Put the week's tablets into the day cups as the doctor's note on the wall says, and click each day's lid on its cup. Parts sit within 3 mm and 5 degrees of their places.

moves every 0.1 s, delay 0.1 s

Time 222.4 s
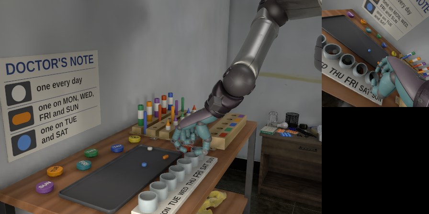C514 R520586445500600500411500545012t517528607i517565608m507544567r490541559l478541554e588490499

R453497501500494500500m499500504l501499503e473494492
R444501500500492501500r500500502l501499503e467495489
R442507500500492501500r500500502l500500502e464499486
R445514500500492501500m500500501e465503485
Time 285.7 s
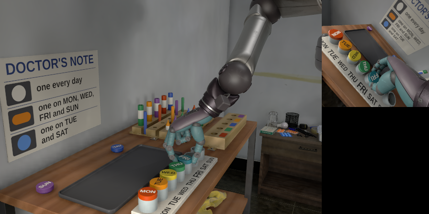C514 R514584434499600500402499520029t515523624i525567625m505567624r490543556l478542551e581488497

hold
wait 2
R501499499t503534488i497483495m501486494
R501500499t501512498i499494499m500495499
Rt500499500i500501500m500501500
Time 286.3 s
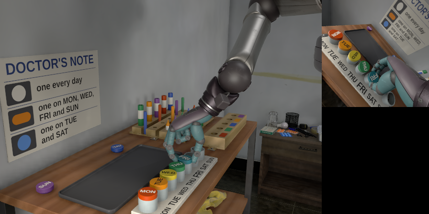C514 R514583434500600500402500520030t515522624i525567625m506567624r490543556l478542551e581487498

R501499500t500497500i500503500m499503500
R500493500t500496499i500505500m500505500e503496502
R497486503500499500500t500489499i500513500m500514500r500498504l500499501
R486478512500498500500t500493500i499510500m501511501r500499503l501498505
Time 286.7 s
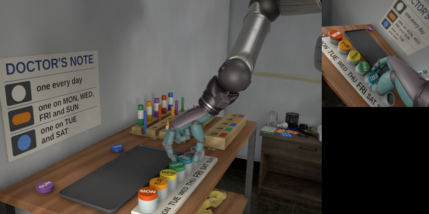C514 R514581434500600500402500519044t515516624i525575625m505575625r490543557l478541551e581486498

R474476523500496500500t500497501i499505500m501505501r500498506l500499504
R460483534500495500500m501500500r500499504l500499502e495460498
R451493541500494500500t500502500r500500504l500500502e490468495
R445501545500493500500r500500502e484476492
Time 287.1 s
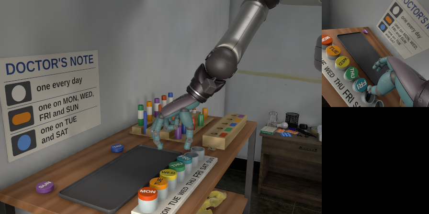C514 R506576442500600500401500515053t515512625i524580625m506580625r490541562l478540555e580476498

R443506547500493501500r500500502
R443508548500493501500r500500502l500500502
R444509548500494501500r500500502
R444511547500494501500r500499501
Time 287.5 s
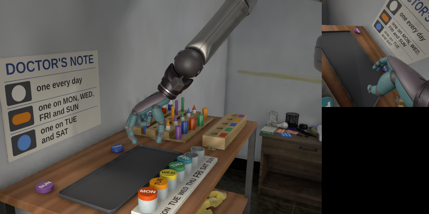C514 R488578457501600500400501507051t515514624i524580625m506580625r490541565l478540558e573469494

R446515545500494501500r500499501l501500501
R453519538500494501500
R463522530501495501500
R476522519501496501500l500499501
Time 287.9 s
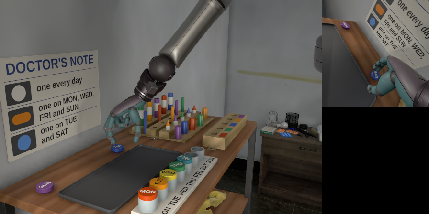C514 R470585472501600499400501500051t515514624i524580625m506580625r490540566l479540559e551463479

R488520510
R496513505
hold
R500502500
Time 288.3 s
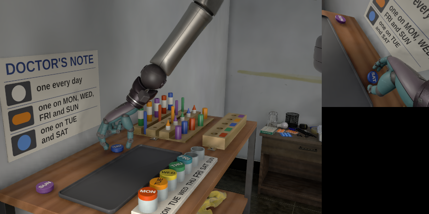C514 R467590475500600500400500498051t515514624i524580625m506580625r490540566l478539560e547468476

hold
hold
hold
Rt500505500i500495500m500495500
hold
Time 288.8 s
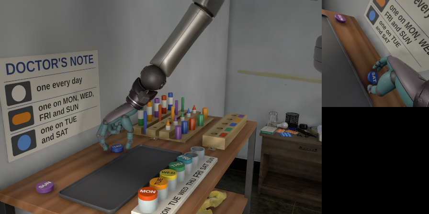C514 R466591475500600500400500498051t515514624i524580625m506580625r490540566l478539560e547468476

Rt500505500i500495500m500495500
Rt500504500i500495500m500495500
Rt500504500i500495500m500496500
Rt500504500i500495500m500496500
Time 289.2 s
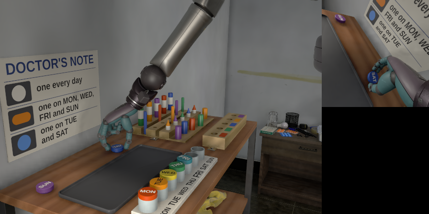C514 R467591475500600500400500498038t515520624i524572626m506573625r490540566l478539560e547468476

Rt500504500i500494500m500496500
Rt500499500i500499500m500495500
Rt501509498i499496499m500497499r500500499l501500499
Rt502527492i498488496m500491496r500500497l501501498
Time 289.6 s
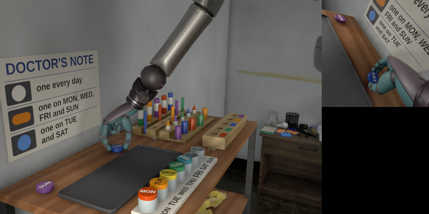C514 R467590475500600500400500498034t515520625i524569626m506570625r490540566l478539560e547468476

Rt504541484i498480494m500484493l501500497
Rt505543481i497478492m499481491r500500497l501500497
R502496499i497477492m499479491r500500497
R504490498r500500497l500500498
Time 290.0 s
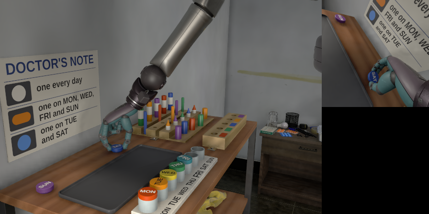C514 R467591475500600500400500498030t515524624i524569625m506569625r490540563l479539557e547468476

R512485494500502500500i497476492r500500497l500500498
R524481488500504500500r500500497l500500498e537496532
R538481479499505500500
R550482473499506500500r500501498l500501498
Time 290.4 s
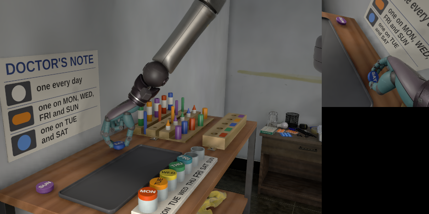C514 R469587473500600500400500500030t515524624i525568625m506569625r490540560l479539554e552466480

R556484469500506500500
R558486467500507501500e563523535
R559488466500508501500r499501499l500501499e555524526
R560490466500508501500e550524520
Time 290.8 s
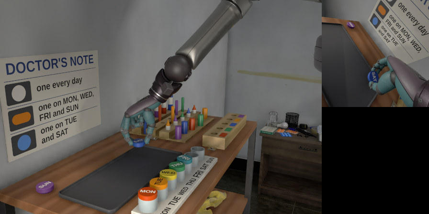C514 R486582464500600500400500507030t515524624i525568625m506569625r490540558l479540552e573471494

R559490467500508500500e544520515
R559491467500507500500t506542481r500501499l500501499e540520512
R554493470500507500500e534519508
R548496473500506500500e527519505
